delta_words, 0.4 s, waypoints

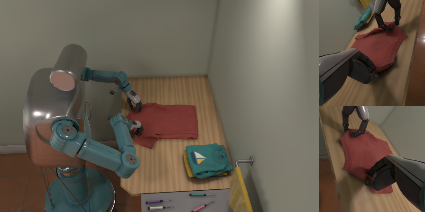R -117 1425 1194, 0 100 1, 80 0 61, 16, tips 15 32 124, 21 63 125, 4 63 125. L -130 1426 1397, 0 100 0, -86 0 51, 15, tips 15 -32 124, 21 -62 125, 4 -62 125. Base. Camera 2220, 1 71 71, 100 -2 0

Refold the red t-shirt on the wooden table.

R left 4 up 25 near 5 tipaway 0 open 11t500496500i500504500m500503500 L left 4 up 28 away 6 tipaway 0 open 19t500512500i500489500m500489500 B500500500
